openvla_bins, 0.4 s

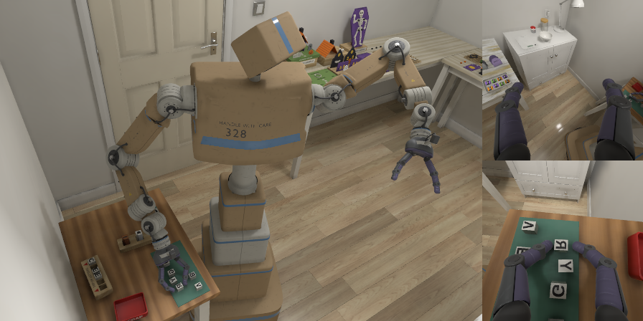R -222 440 1299, 35 94 6, -82 33 -47, 32, tips 0 -25 146, 0 24 147. L 546 69 1150, -24 92 -31, -95 -29 -12, 126, tips 0 75 146, 0 -74 147. Base. Camera 1229, 7 -75 -66

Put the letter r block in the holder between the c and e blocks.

128 128 128 128 128 128 35 128 135 128 128 122 128 128 128 128 128 128 128 255 128 128 128 128 128 128 128 128 128
